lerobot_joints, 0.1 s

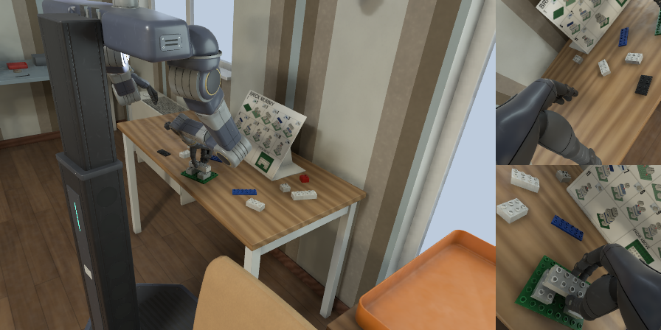R joints -16 35 -75 71 -3 -75 82, 387 148 57, 0 0 -100, 99 14 0, 26, tips 15 26 124, 24 66 126, 6 67 125, -10 43 56, -22 42 51. L joints 54 51 20 53 22 -108 -94, 400 583 202, 0 0 -100, -83 56 0, 96, tips 15 12 123, 21 -106 124, 4 -106 125, -13 -107 122, -28 -104 102. Torso joints 655. Base. Camera -472 -901 765, 66 59 -46, 69 -72 6
{"right_j1.pos": -15.6, "right_j2.pos": 34.9, "right_j3.pos": -74.8, "right_j4.pos": 70.9, "right_j5.pos": -3.2, "right_j6.pos": -74.8, "right_j7.pos": 81.9, "right_grip.pos": 27, "right_thumb_x.pos": 14.9, "right_thumb_y.pos": 25.9, "right_thumb_z.pos": 124.1, "right_index_x.pos": 23.6, "right_index_y.pos": 66.5, "right_index_z.pos": 125.8, "right_middle_x.pos": 6.0, "right_middle_y.pos": 67.3, "right_middle_z.pos": 125.4, "right_ring_x.pos": -9.9, "right_ring_y.pos": 42.9, "right_ring_z.pos": 56.1, "right_little_x.pos": -21.9, "right_little_y.pos": 41.8, "right_little_z.pos": 50.7, "left_j1.pos": 53.7, "left_j2.pos": 51.0, "left_j3.pos": 19.7, "left_j4.pos": 52.7, "left_j5.pos": 22.4, "left_j6.pos": -107.6, "left_j7.pos": -94.1, "left_grip.pos": 100, "left_thumb_x.pos": 15.0, "left_thumb_y.pos": 12.0, "left_thumb_z.pos": 123.1, "left_index_x.pos": 21.1, "left_index_y.pos": -105.7, "left_index_z.pos": 124.2, "left_middle_x.pos": 4.0, "left_middle_y.pos": -106.2, "left_middle_z.pos": 125.3, "left_ring_x.pos": -12.5, "left_ring_y.pos": -106.9, "left_ring_z.pos": 121.5, "left_little_x.pos": -28.1, "left_little_y.pos": -104.4, "left_little_z.pos": 102.2, "t1.pos": 655.2, "forward.pos": 0.0, "left.pos": 0.0, "turn_left.pos": 0.0}

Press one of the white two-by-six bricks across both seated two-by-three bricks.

{"right_j1.pos": -15.5, "right_j2.pos": 34.5, "right_j3.pos": -75.5, "right_j4.pos": 70.8, "right_j5.pos": -4.5, "right_j6.pos": -73.7, "right_j7.pos": 82.2, "right_grip.pos": 12, "right_thumb_x.pos": 18.0, "right_thumb_y.pos": 49.8, "right_thumb_z.pos": 116.3, "right_index_x.pos": 21.8, "right_index_y.pos": 52.5, "right_index_z.pos": 121.7, "right_middle_x.pos": 6.0, "right_middle_y.pos": 56.2, "right_middle_z.pos": 121.1, "right_ring_x.pos": -10.0, "right_ring_y.pos": 43.1, "right_ring_z.pos": 56.1, "right_little_x.pos": -21.2, "right_little_y.pos": 41.1, "right_little_z.pos": 51.4, "left_j1.pos": 53.7, "left_j2.pos": 51.0, "left_j3.pos": 19.7, "left_j4.pos": 52.7, "left_j5.pos": 22.4, "left_j6.pos": -107.6, "left_j7.pos": -94.1, "left_grip.pos": 100, "left_thumb_x.pos": 15.0, "left_thumb_y.pos": 12.0, "left_thumb_z.pos": 123.1, "left_index_x.pos": 21.1, "left_index_y.pos": -105.7, "left_index_z.pos": 124.2, "left_middle_x.pos": 4.0, "left_middle_y.pos": -106.2, "left_middle_z.pos": 125.3, "left_ring_x.pos": -12.6, "left_ring_y.pos": -106.9, "left_ring_z.pos": 121.5, "left_little_x.pos": -28.2, "left_little_y.pos": -104.4, "left_little_z.pos": 102.2, "t1.pos": 655.2, "forward.pos": -0.1, "left.pos": 0.0, "turn_left.pos": 0.0}
